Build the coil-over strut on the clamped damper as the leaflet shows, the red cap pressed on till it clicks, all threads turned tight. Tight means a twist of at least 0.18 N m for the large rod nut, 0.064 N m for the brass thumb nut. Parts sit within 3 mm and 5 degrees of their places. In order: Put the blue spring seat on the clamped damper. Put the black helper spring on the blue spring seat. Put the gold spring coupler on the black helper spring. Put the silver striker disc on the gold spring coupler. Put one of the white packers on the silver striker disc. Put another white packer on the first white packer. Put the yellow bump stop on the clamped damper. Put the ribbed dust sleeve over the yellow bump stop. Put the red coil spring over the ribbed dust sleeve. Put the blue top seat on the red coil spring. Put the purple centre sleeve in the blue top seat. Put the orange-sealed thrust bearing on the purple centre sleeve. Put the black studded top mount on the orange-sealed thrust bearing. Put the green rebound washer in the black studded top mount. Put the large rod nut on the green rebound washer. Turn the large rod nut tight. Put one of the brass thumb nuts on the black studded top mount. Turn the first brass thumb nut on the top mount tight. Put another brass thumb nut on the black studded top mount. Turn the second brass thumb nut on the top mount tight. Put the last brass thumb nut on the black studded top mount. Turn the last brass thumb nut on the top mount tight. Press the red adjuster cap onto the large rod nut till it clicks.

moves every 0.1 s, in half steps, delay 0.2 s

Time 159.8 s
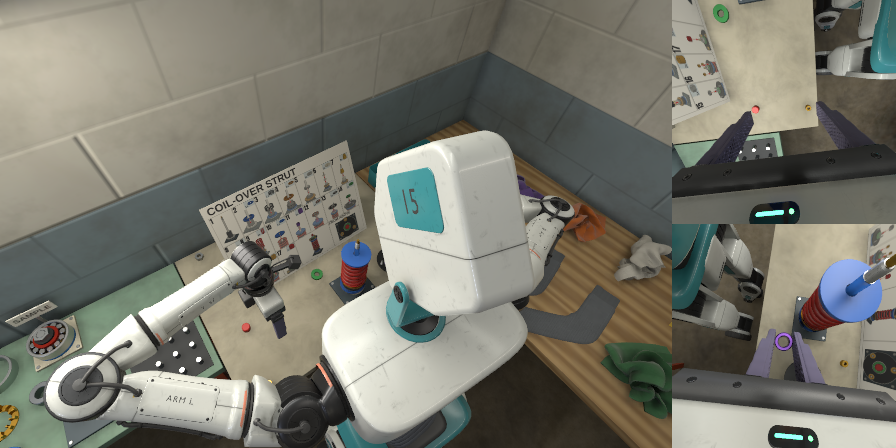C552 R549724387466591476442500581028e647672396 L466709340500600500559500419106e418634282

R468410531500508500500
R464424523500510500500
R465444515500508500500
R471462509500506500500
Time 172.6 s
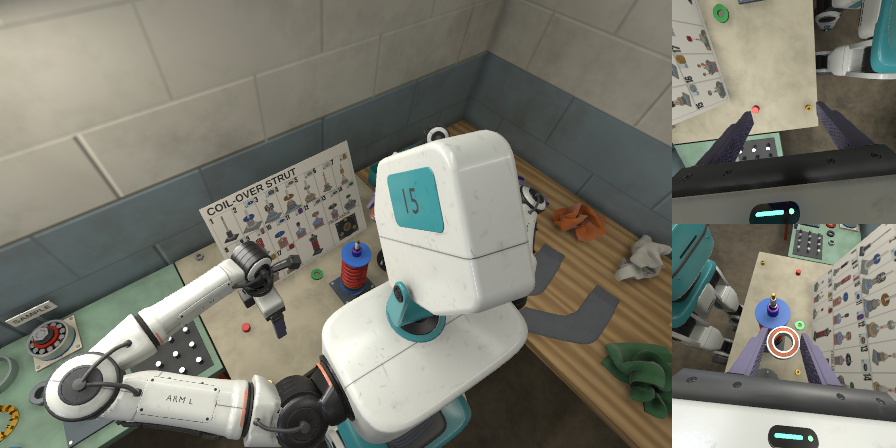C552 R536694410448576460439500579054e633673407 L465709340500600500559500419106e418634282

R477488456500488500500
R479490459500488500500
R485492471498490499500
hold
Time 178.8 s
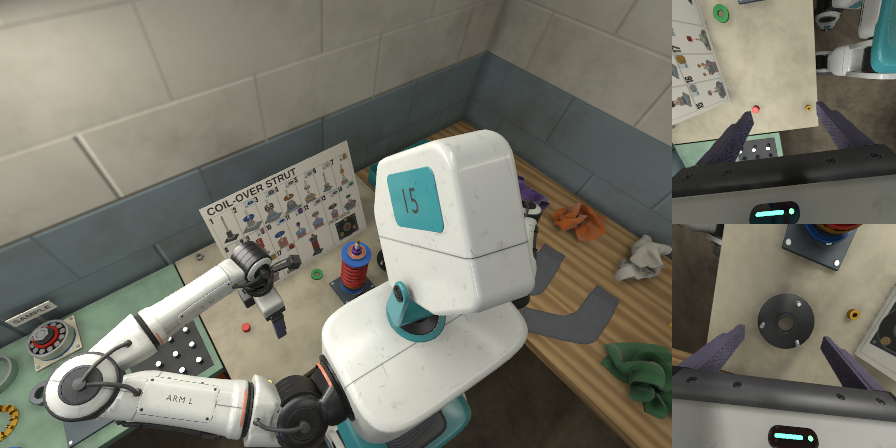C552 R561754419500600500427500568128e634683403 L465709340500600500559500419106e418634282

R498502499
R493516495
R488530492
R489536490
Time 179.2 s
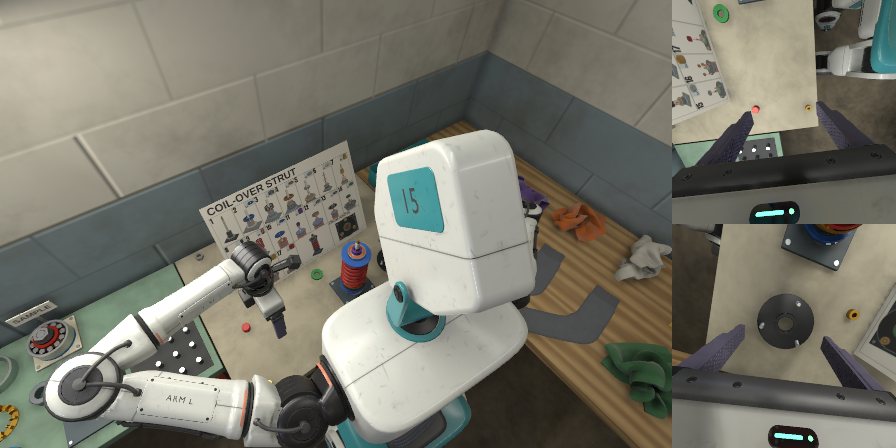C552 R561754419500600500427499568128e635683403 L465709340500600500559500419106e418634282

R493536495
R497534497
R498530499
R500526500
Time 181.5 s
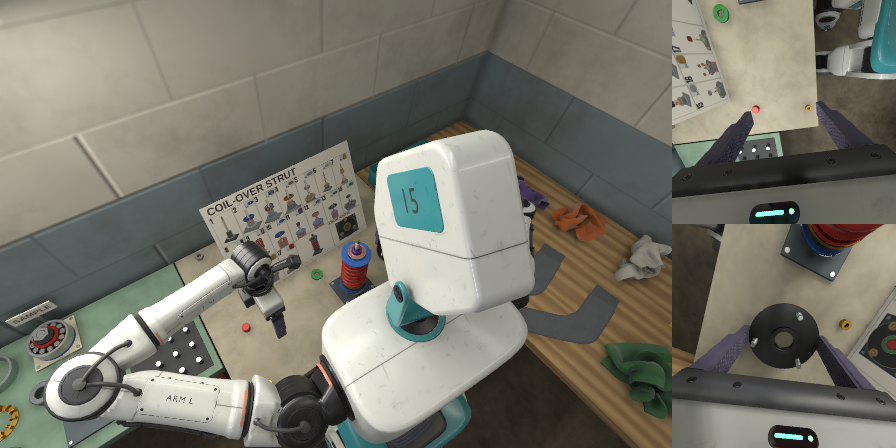C552 R557753419500600500421500561111e631683405 L465709340500600500559500419106e418634282

R476446526500484500500
R467428535500478500500
R459416532502476501500
R452412523502474501500
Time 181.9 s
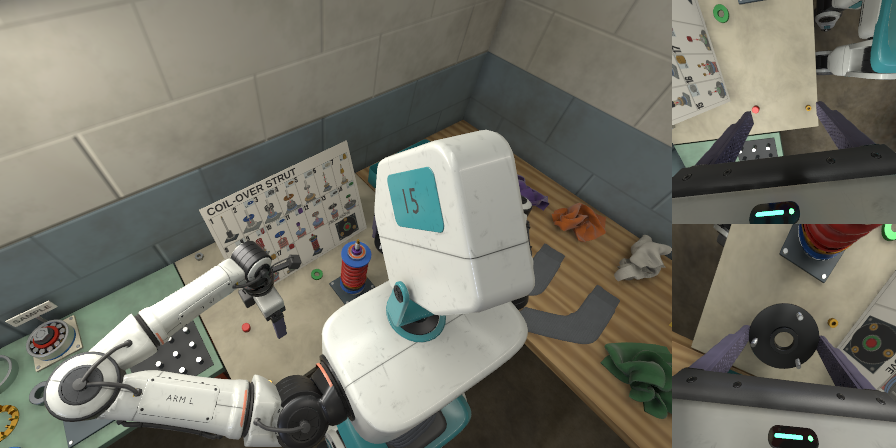C552 R554744423500600500415500553111e627681408 L466709340500600500559500419106e418634282

R449412507500474500500e444460527
R446412492500476500500e449440524
R447414475502476501500e455424520
R449416463502478501500e457424514
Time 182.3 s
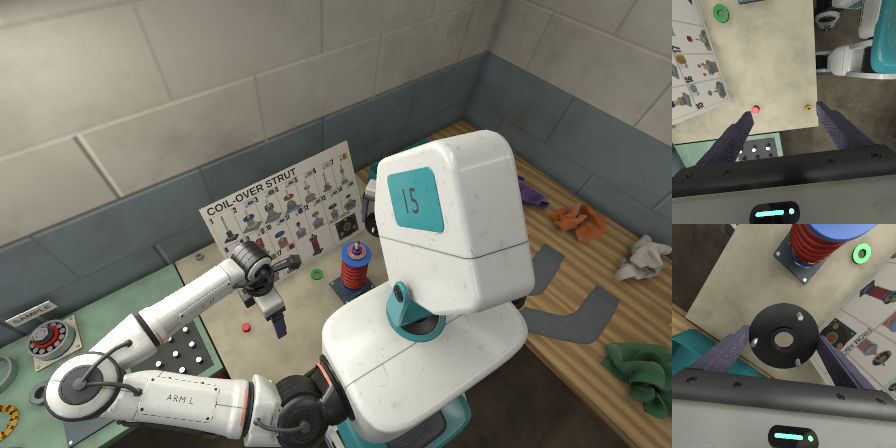C552 R544726428500600500407500536111e616674414 L465709340500600500559500419106e418634282

R452420456500480500500e459422507
R454422450500480500500e459420502
R457426447500482500500e461426497
R462430446499484502500e462434493
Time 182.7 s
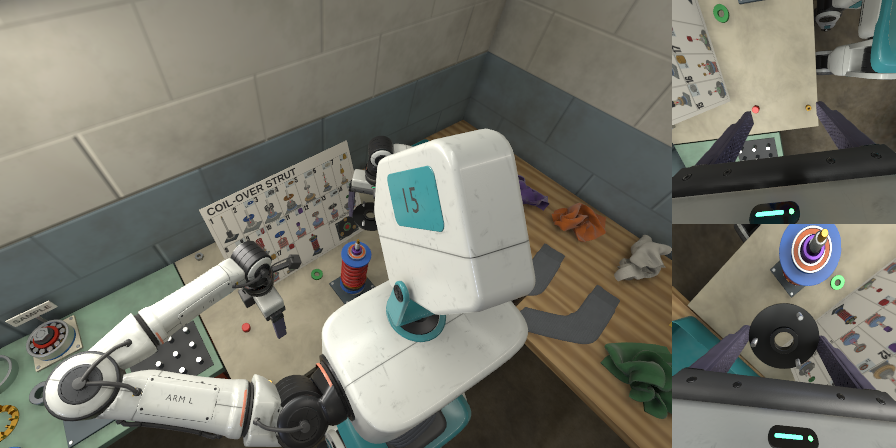C552 R532708421500600500402500519111e605658417 L465709340500600500559500419106e418634282

R470448458499488502500e468456493
R480464472500492500500
R492482487
hold
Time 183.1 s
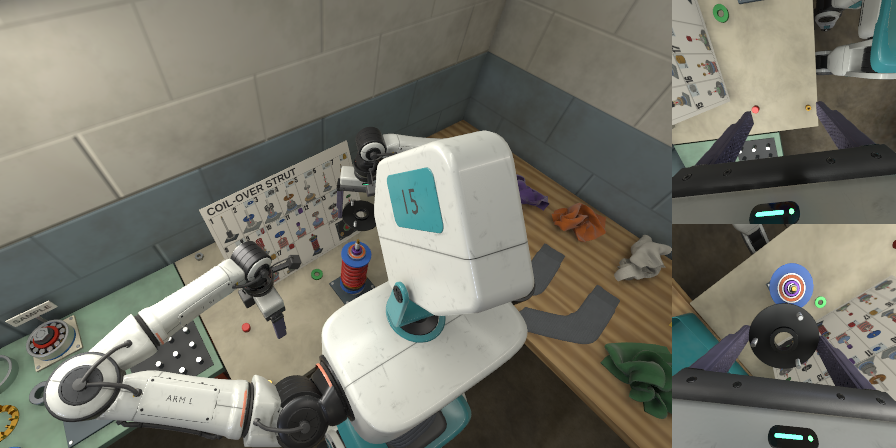C552 R524694410500600501400500507111e597644416 L465709340500600500559500419106e418634282

hold
R498498480
R497498461
R496498446
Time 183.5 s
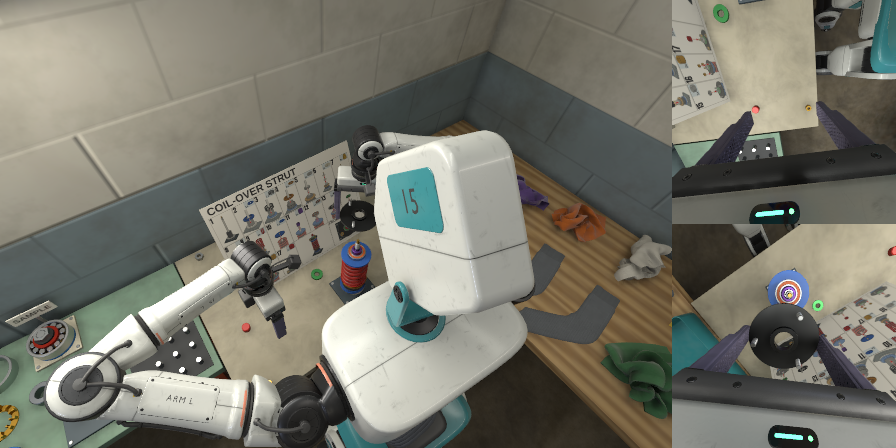C552 R523692408500600500400500506111e596643416 L465709340500600500559500419106e418634282

R496498439
R498504446
R499512460
R500522477
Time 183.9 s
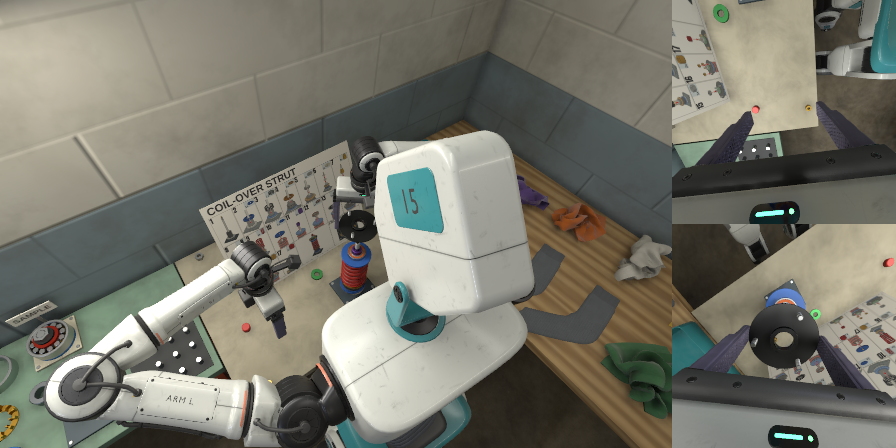C552 R522693397500600501400500506111e593642415 L465709340500600500559500419106e418634282

R499530491
R500534500
R500534500499498502500
R500534500
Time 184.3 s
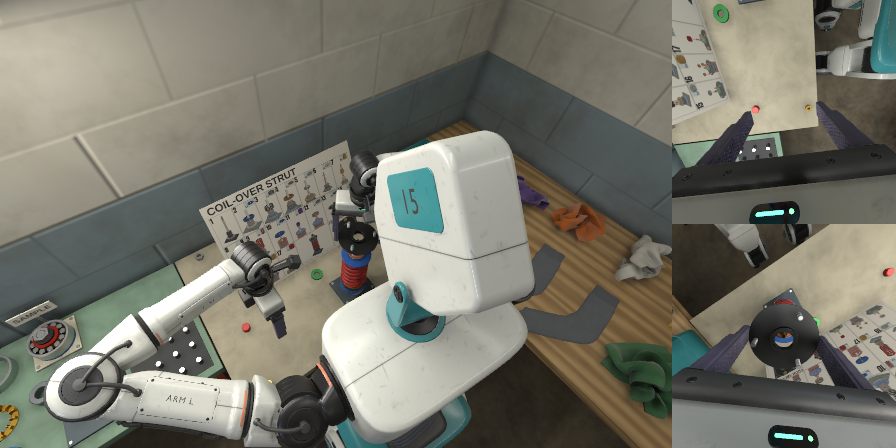C552 R522698392500600501400500506111e592644416 L465709340500600500559500419106e418634282

R500532500500500500500e503514503
R500536500e501512503
R500538500e501516503
R502534501e499518502
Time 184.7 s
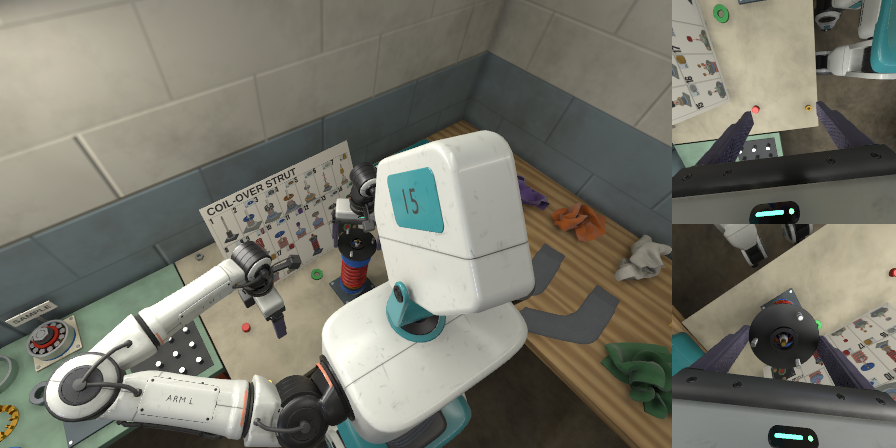C552 R522706392500600500400500505111e593648417 L465709340500600500559500419106e418634282

R500524500e504508501
R501512498e500506500
Re502504501
hold
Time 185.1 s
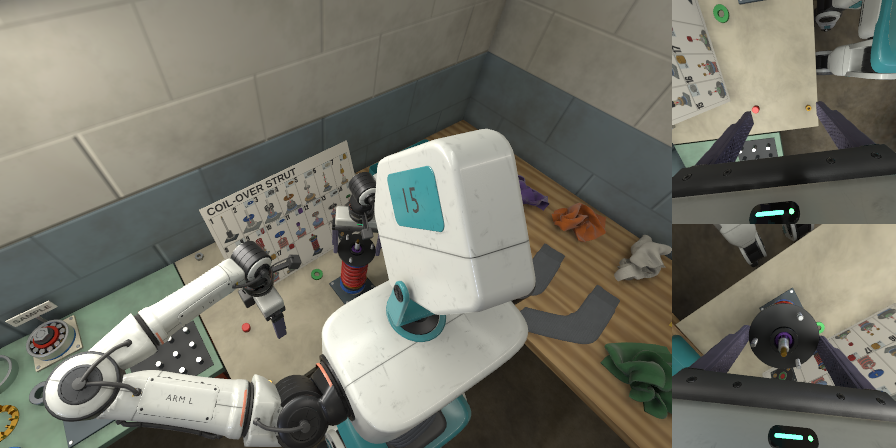C552 R522713392500600500400500505111e593651417 L466709340500600500559500419106e418634282

hold
R500498500500500500500
hold
hold
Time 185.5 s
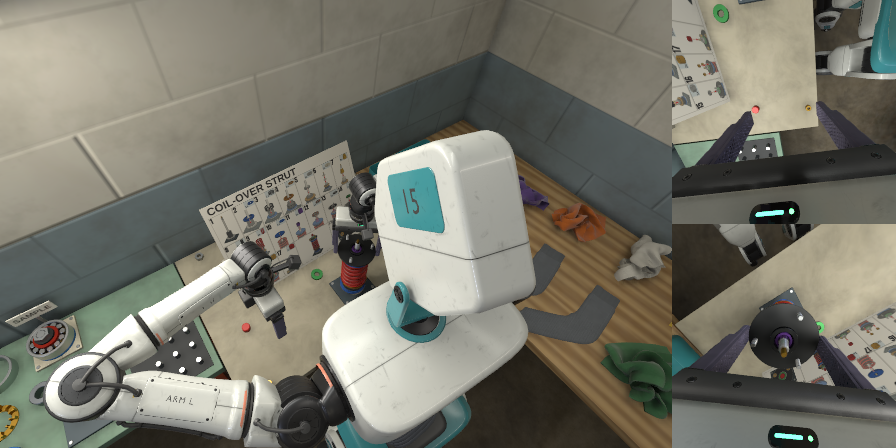C552 R522713392499600501400499505111e593651417 L466709340500600500559500419106e418634282

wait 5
R500498500500500500517 L500500500500500500460
R500500500 L500500500500500500460
L500500500500500500460
hold
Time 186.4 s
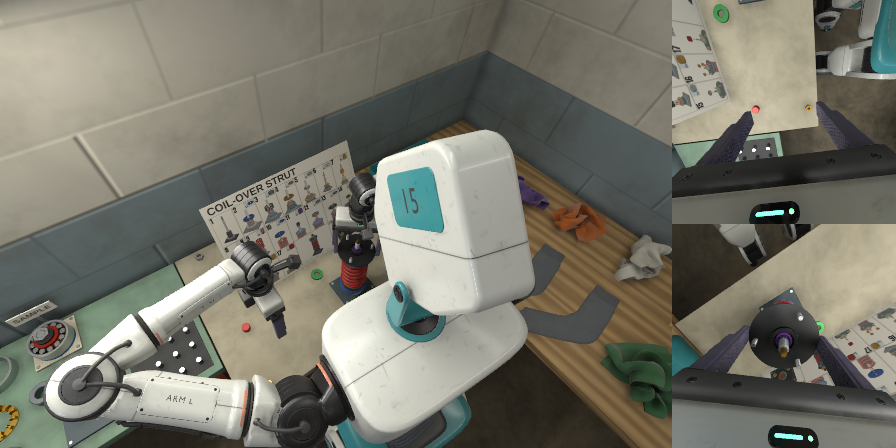C552 R522713392499600501400499505111e593651417 L465709340500600500559500419106e418634282

L500500500500500500469
hold
hold
hold
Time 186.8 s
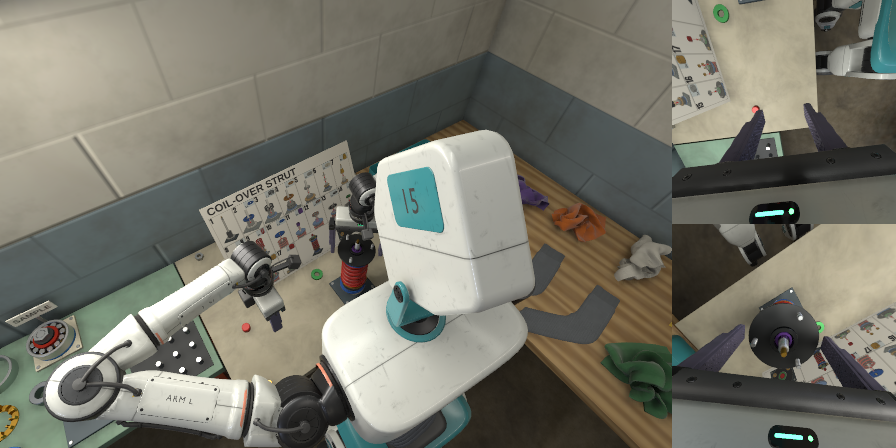C552 R522713392499600501400499505128e593651417 L465709340500600500559500419066e418634282

hold
hold
hold
R500492500 L505508510501498498500
R501478498498500499500 L510520525504494495500
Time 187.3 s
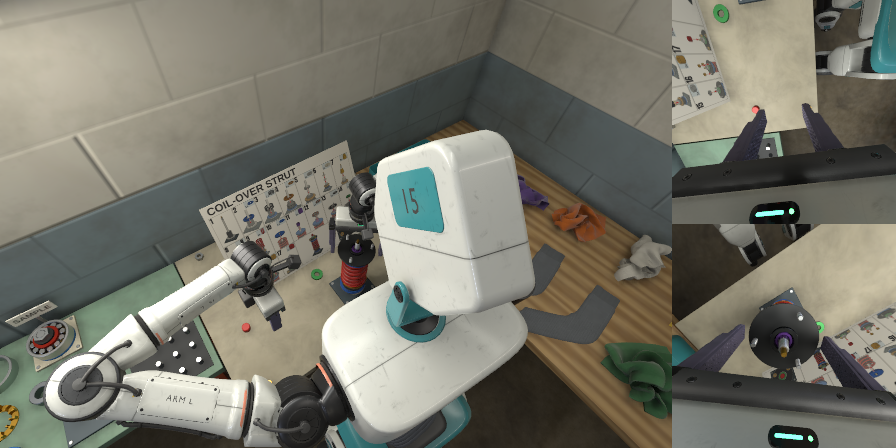C552 R522713392499600501400499505128e593651417 L465709340500600500559500419060e418634282

R502458501498502499500 L513524530506492494500
R502442505500504500500 L512520527506494494500
R509442510503508499500 L513520528506494494500
R516452516503514499500 L515524535507492492500
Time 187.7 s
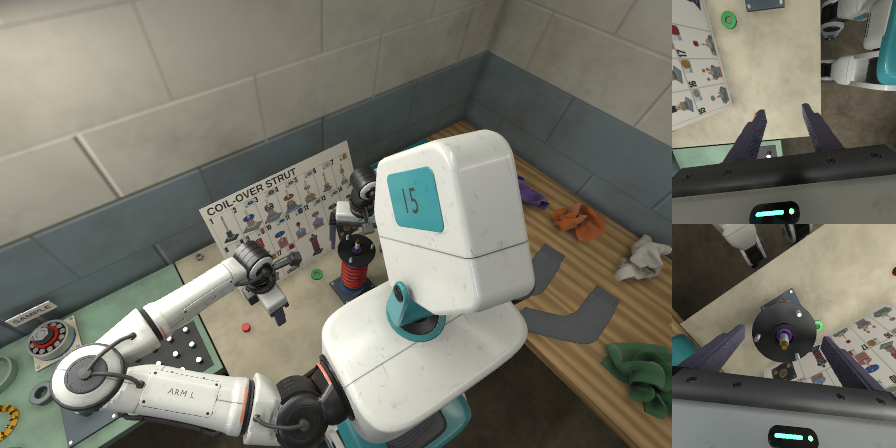C552 R522706392500600500400500506128e593649417 L468713345504600503562500422060e418635285

R519466519500514500500 L521534550510488489500
R521480518500512500500 L529548569514482486500
R531488526500512500500 L534558584517480483500e504524550
R550492539500516500500 L535560589519480483500
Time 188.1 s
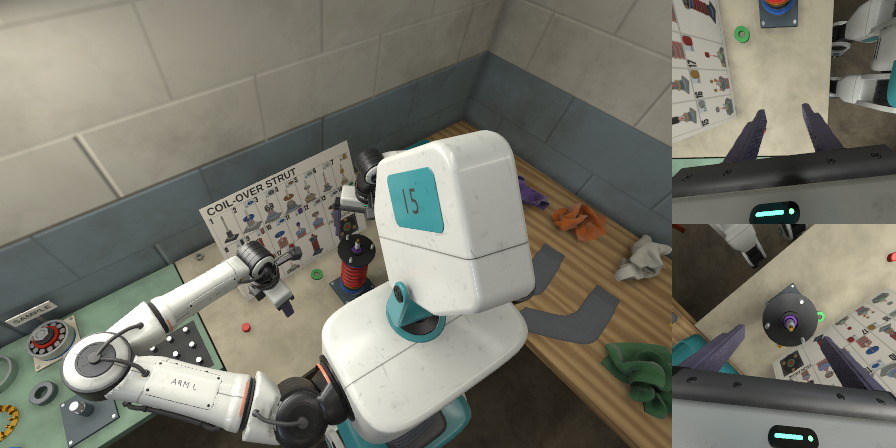C552 R526697395500600501401500515128e596644416 L472720354510599510568500427060e417637290

R570500548500518500500 L535560589521480484500
R584510551501520498500e589514487 L535562587522480485500
R590518551501518498500e592516479 L534564584522480485500
R591522549501518498500e590522474 L532566583522480485500
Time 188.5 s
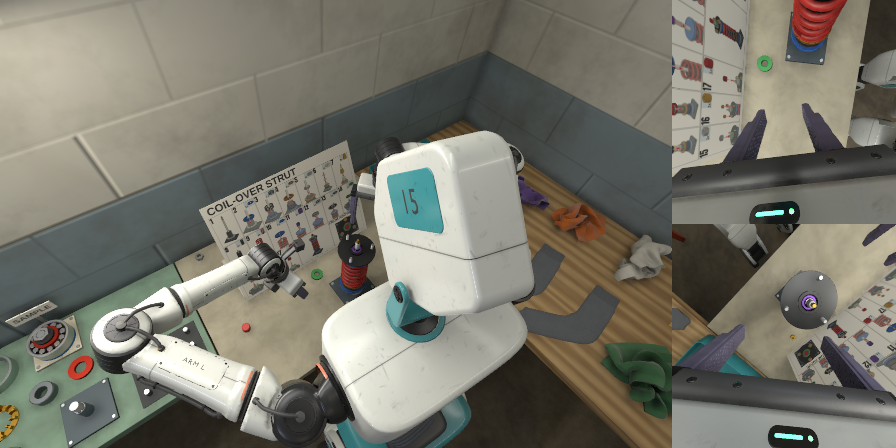C552 R538696404500600501404499527128e608645415 L479733373520595525578500438060e418644302

R592526545500518500500e590524466 L531568581522480486500
R592526541500516500500 L530570576524480487500
R592526539500516500500 L525560562520482490500
R593526537501518498500 L515542541515488493500
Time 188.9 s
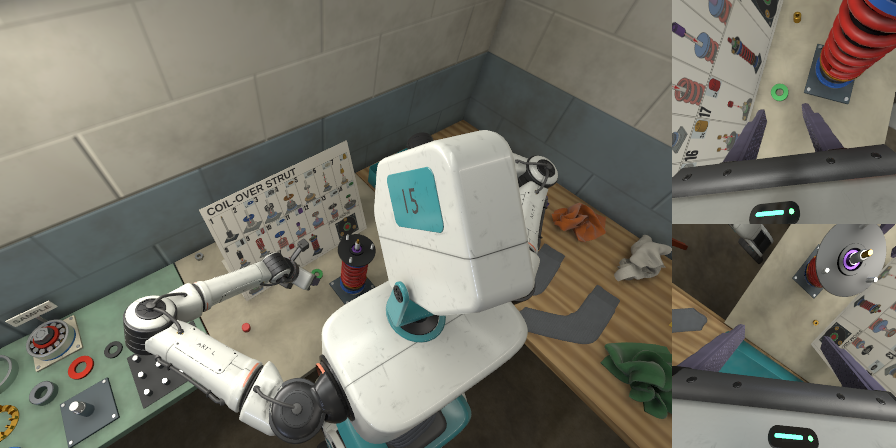C552 R558701414500600501408499540128e629650409 L486748391524588542587500450060e421656313

R594526535499518497500 L508522524510492497500
R592524534498516499500 L502508511
R577520529500514500500
R555514519500510500500
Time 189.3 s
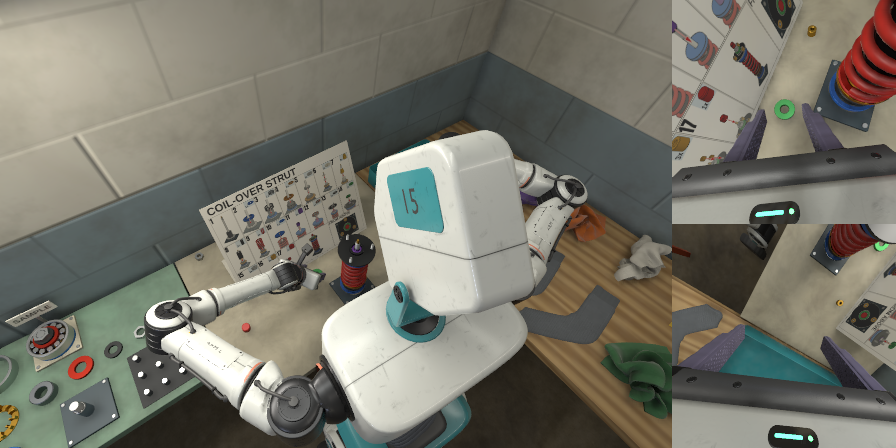C552 R578707422500600500414500552128e646655399 L489756399524582551590500457060e423669317

R530508511501506498500
hold
hold
hold
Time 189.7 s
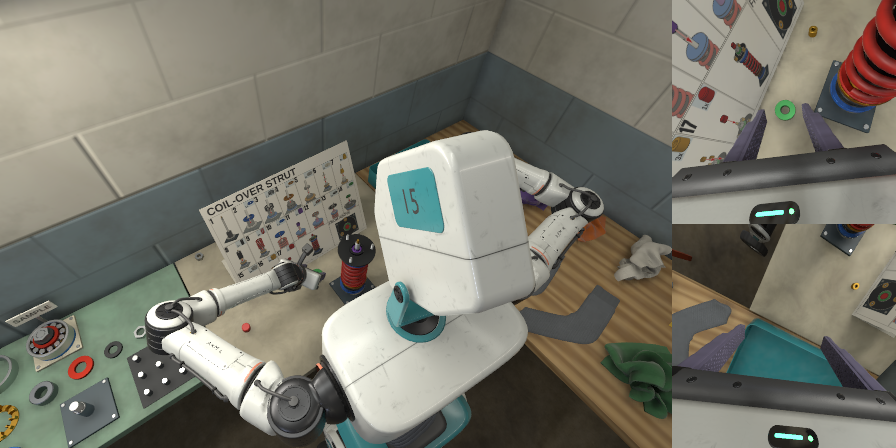C552 R589709426500600500418500557128e653658391 L489756399524582552591500458060e424669317

hold
L504512508
L509524518
L512536526
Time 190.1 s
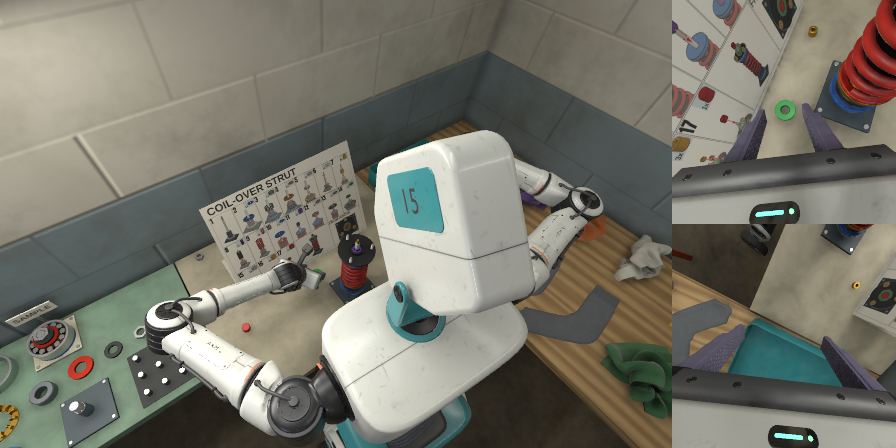C552 R589709426500600500418500557128e653658391 L489756399524582552591500458060e424669317

L512540526e520522526
L509532516
L504522506
L499512502
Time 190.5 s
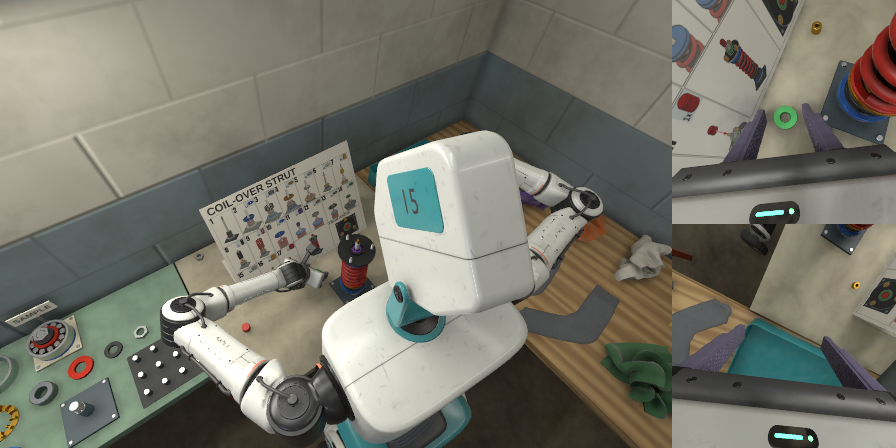C552 R589709426500600500418500557128e653658391 L492764404524582552591500457060e427674322

hold
hold
L501500498
L501500498500500500470
hold
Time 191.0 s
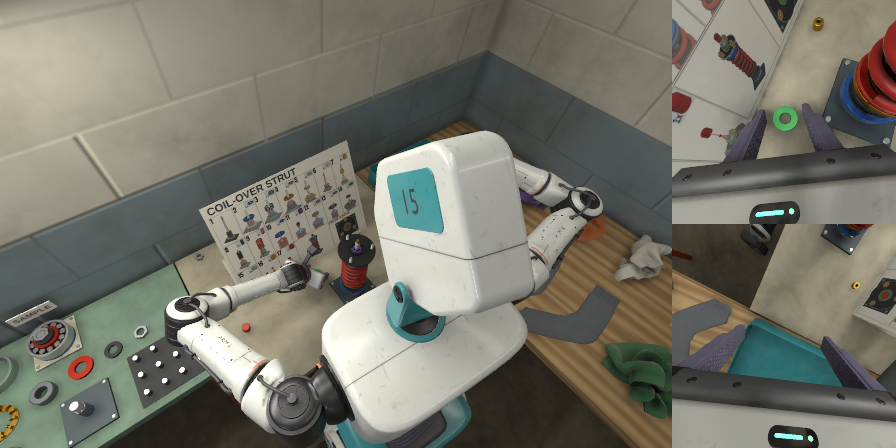C552 R589709426500600500418500557128e653658391 L492766405524582552591500458060e428676323

hold
hold
hold
hold
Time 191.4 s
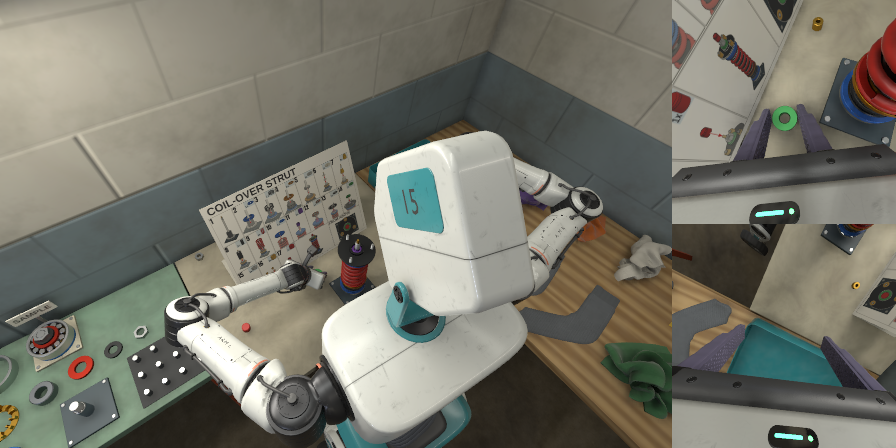C552 R589709426500600500418500557128e653658391 L492766405524582552591500458041e428676323

L500496500
L498480499500502500500
L497456497500504500500
L495428490500510500500e481436487
L493408483500518500500e479410482
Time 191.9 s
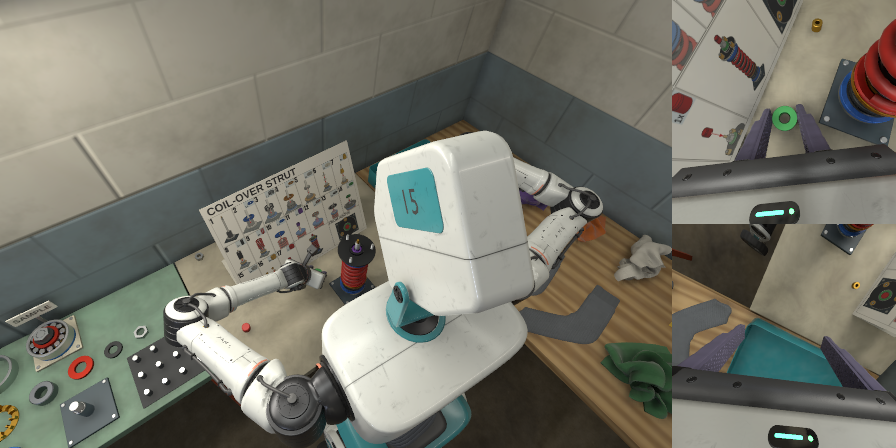C552 R589709426500600500418500557128e653658391 L492765404524582552590500457041e428675323

L493398476498522499500
L495394473498524499500
L495392471500526500500
L501392468500526500500
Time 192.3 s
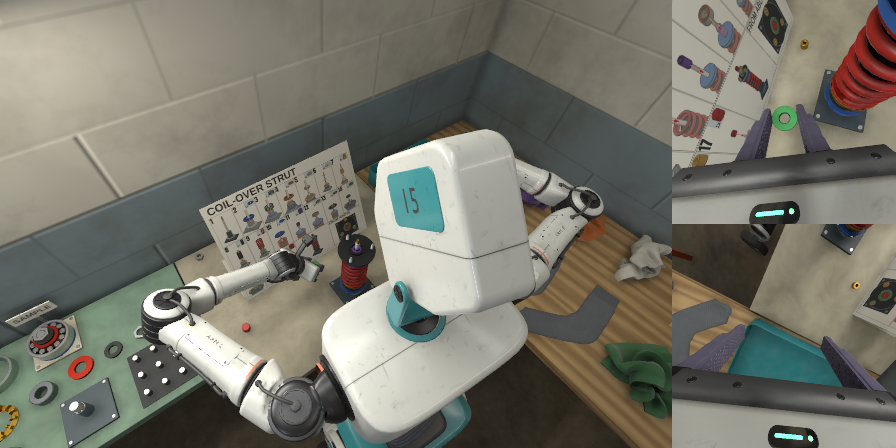C552 R589709426500600500418500557128e653658391 L491746401530582549585500447041e424658319

L508392465498524499500
L515392465498524499500
L523396464498524499500e497466471
L533404465501524498500e504466482
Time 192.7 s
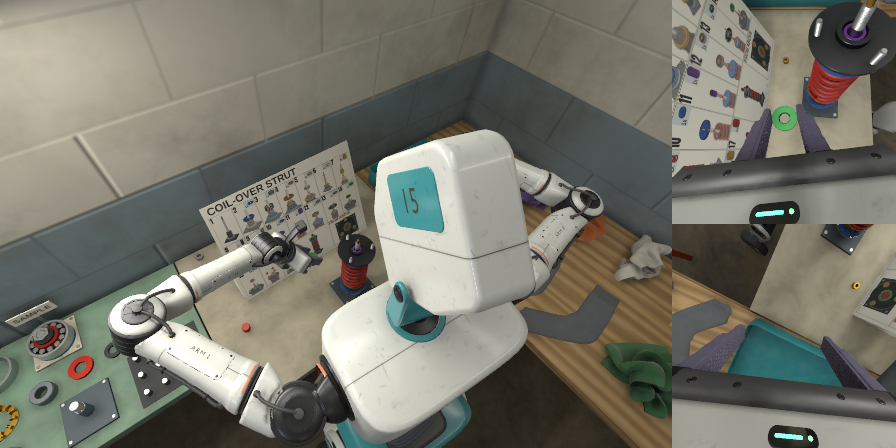C552 R589709426500600500418500557128e653658391 L491722394538582542574500433041e420646309

L538424475501520498500
L537446485498514499500
L532466492498510499500
L530476498500508500500
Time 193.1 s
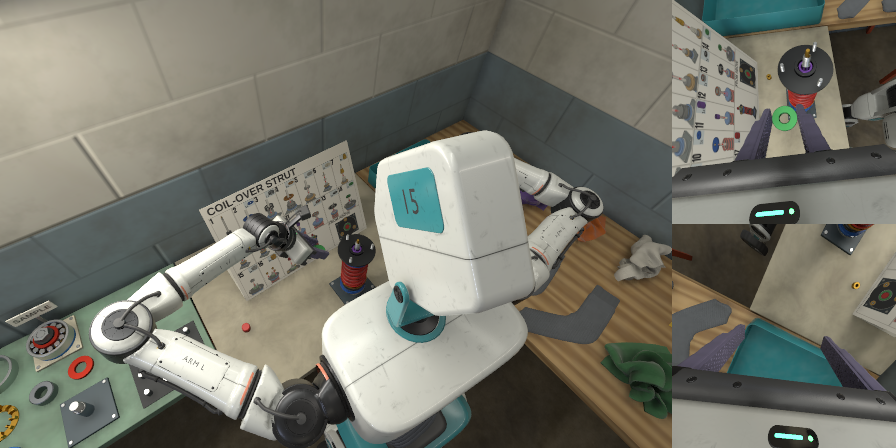C552 R589709426500600500418500557128e653658391 L497702387545582536562500421041e420639304

L545474503500510500500
L564468505500514500500
L562474509500514500500
L547484510501510498500
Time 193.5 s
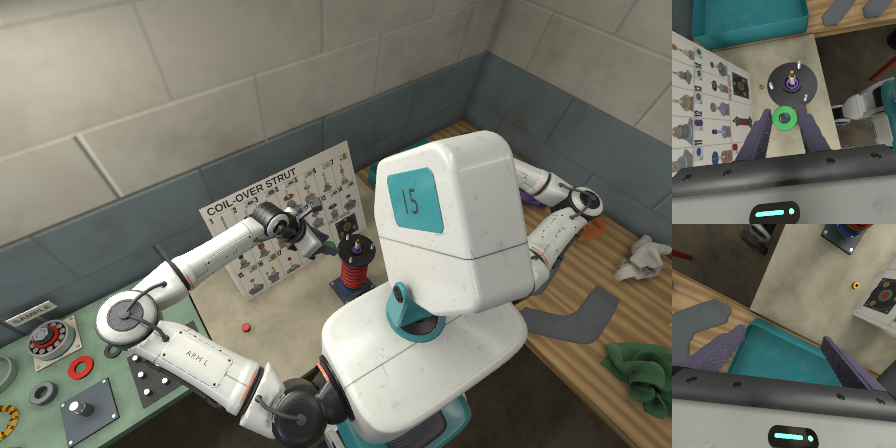C552 R589709426500600500418500557128e653658391 L505695386547582531556500417041e423636309

L525492507
hold
hold
hold
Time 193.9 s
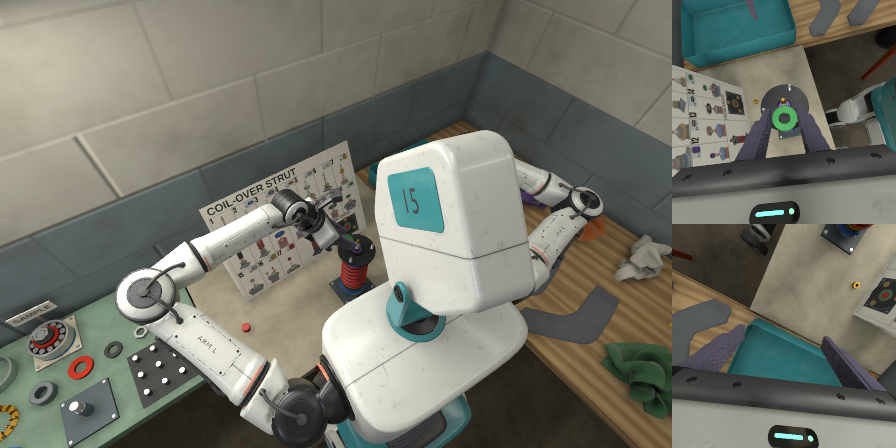C552 R589709426500600500418500557128e653658391 L515691388550582528549500413041e428634317

L514502507
L530502517
L539504522
L537508521502500501500
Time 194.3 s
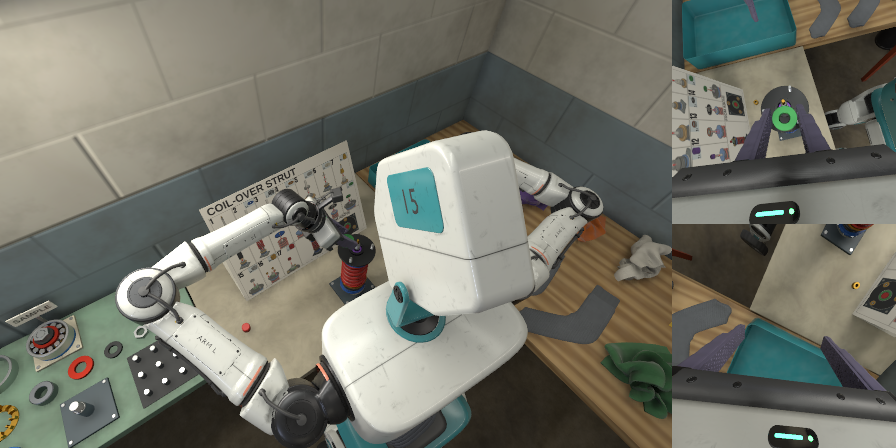C552 R589709426500600500418500557128e653658391 L517691389550582528549500413041e429633318

R500500500 L523516514e518494521
L509524505
L502528501
L500528500
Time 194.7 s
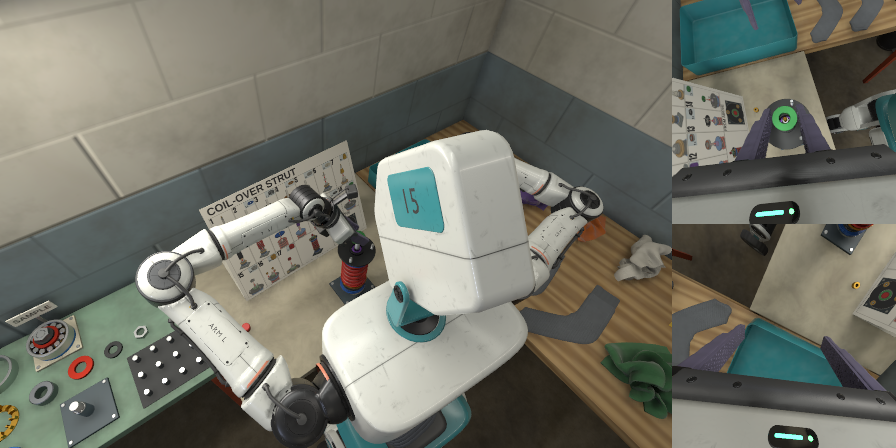C552 R589709426500600500418500557128e653658391 L524693393550582528549500413041e434632324

L500526500
L500528500
L500528500
L500526500
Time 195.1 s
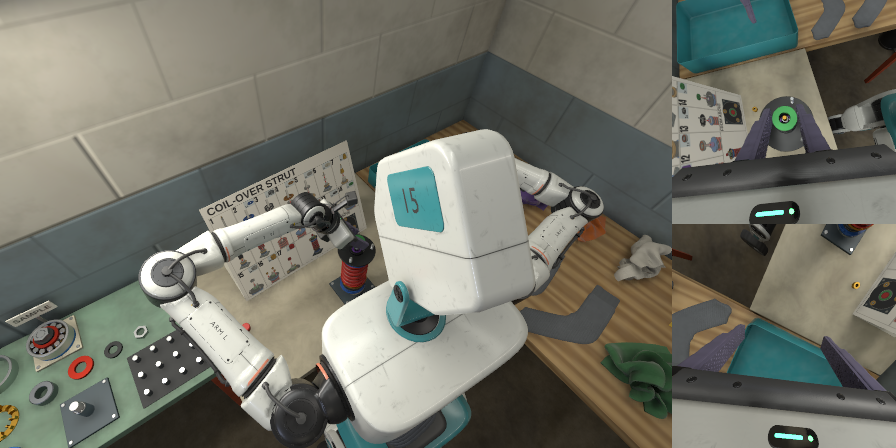C552 R589709426500600500418500557128e653658391 L524699393550582528549500413041e434634325

L498526499
L498524499
L500512500
hold
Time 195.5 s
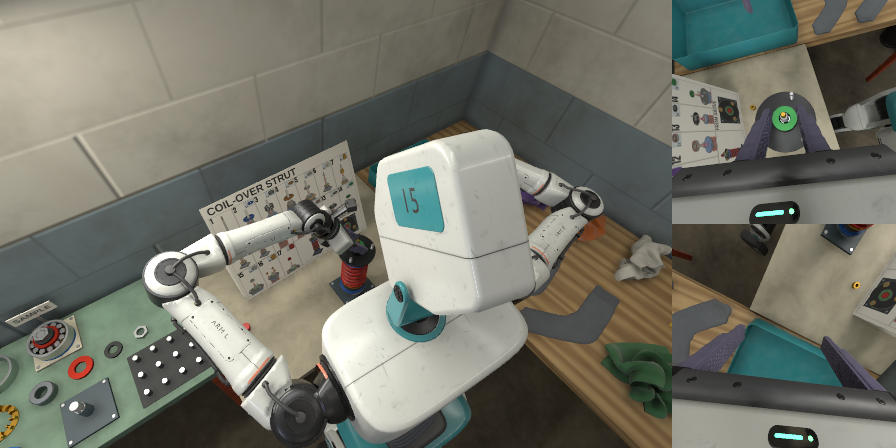C552 R589709426500600500418500557128e653658391 L524705393550582528549500413041e434637326

hold
L500500500500500500500
hold
hold
hold
L500500500500500500510
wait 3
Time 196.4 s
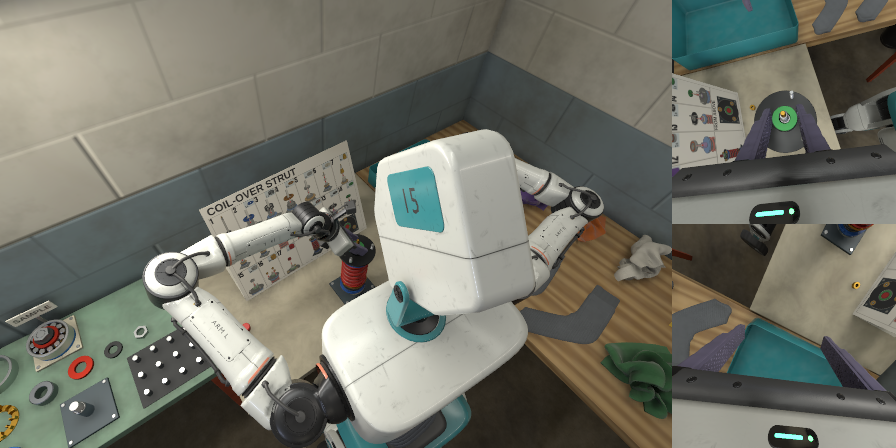C552 R589709426500600500418500557128e653658391 L524706393550582529549500413041e433637326

L496496499
L487484493499500502500
L479470488
L472456484
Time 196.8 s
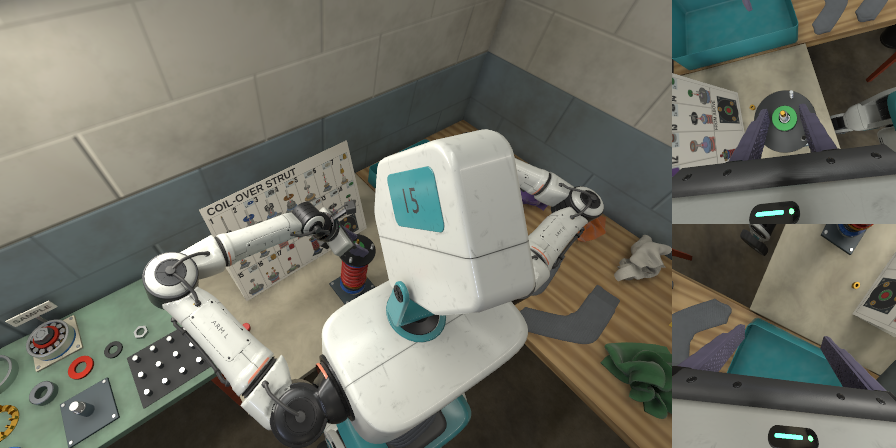C552 R589709426500600500418500557128e653658391 L524706393550582529549500413051e433637326

L469452480
L469456480
L472468482
L478480484498500499500
